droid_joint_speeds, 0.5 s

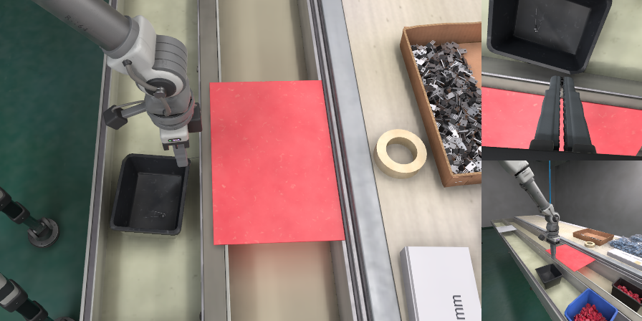R joints -49 46 -3 97 4 36 -6, 378 378 127, 2 2 -100, -76 65 0, 4. Torso joints 280. Camera 725 120 910, -30 36 -88, 74 67 2

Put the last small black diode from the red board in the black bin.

[0.08, 0.18, 0.05, 0.33, 0.00, -0.50, -0.07, 0.92, 0.000]
